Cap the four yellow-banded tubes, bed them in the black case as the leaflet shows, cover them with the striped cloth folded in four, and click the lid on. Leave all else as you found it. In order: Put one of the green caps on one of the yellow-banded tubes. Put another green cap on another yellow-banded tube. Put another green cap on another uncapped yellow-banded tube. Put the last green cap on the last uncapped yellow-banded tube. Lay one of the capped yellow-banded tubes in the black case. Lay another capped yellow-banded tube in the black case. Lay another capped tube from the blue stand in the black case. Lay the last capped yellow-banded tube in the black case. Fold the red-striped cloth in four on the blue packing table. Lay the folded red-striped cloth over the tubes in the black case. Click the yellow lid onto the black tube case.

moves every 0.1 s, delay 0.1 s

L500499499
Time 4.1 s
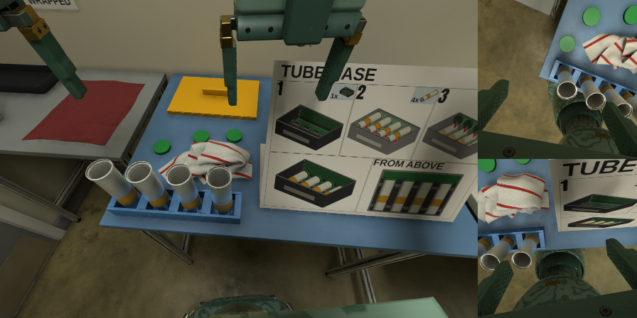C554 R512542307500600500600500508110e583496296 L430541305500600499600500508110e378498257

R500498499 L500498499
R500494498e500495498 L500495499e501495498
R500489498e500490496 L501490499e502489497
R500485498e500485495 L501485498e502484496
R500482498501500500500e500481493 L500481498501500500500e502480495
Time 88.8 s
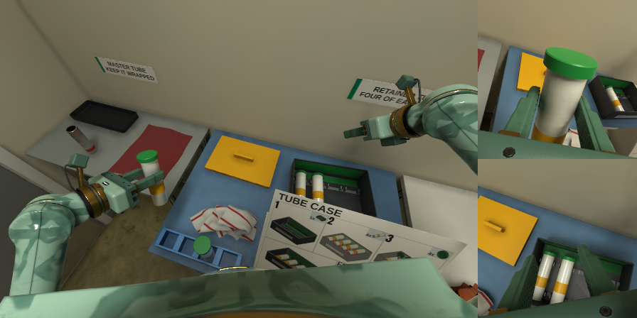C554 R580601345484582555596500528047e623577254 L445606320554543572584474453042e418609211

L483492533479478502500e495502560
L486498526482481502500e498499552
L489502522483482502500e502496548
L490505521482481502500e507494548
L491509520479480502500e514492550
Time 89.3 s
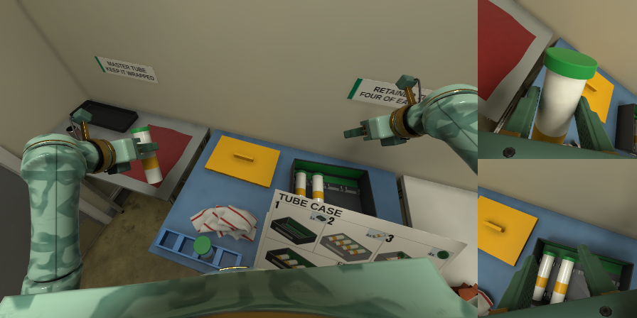C554 R580601345484582555596500528047e623577254 L438604336525570567595470496042e416610240

L493514519477478503500e521490549
L496520514477477504500e528490544
L498525509477477504500
L501529504477477503500
L504531500478478503500
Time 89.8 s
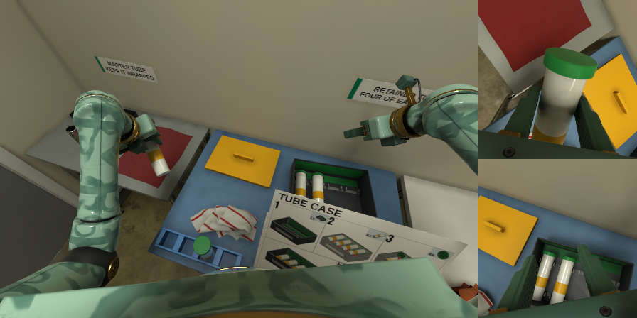C554 R580601345484582555596500528047e623577254 L435614344498593538588484544042e427606263

L505527498482483503500
L504519497487488502500
L502510498493493500500
hold
L500501499
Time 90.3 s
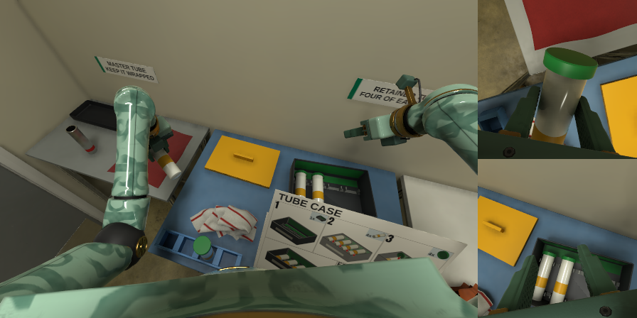C554 R580601345484582555596500528047e623577254 L436624344489598513575500566042e441602272

L500500499500500500500
hold
B500498495
B500496486
B499493476
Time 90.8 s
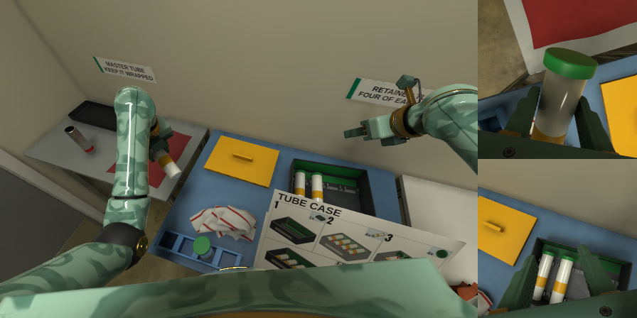C554 R581601345484582555596500528047e623577255 L436624344489599513575500566042e441602271

B498489465
B498486455
B498484447
B497482439
B497480432
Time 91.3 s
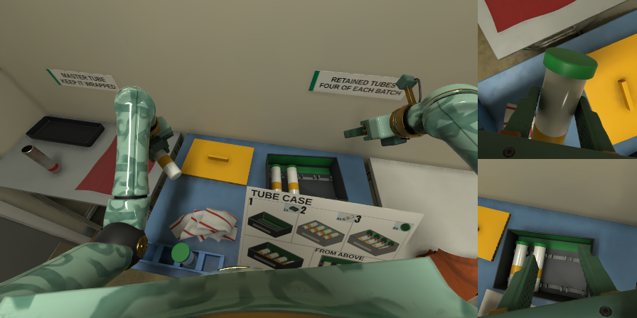C554 R580601345484582555596500528047e622577257 L436624344489599513575500566042e439601270

B497478426
B496477421
B495476418
B496476417
B496476418
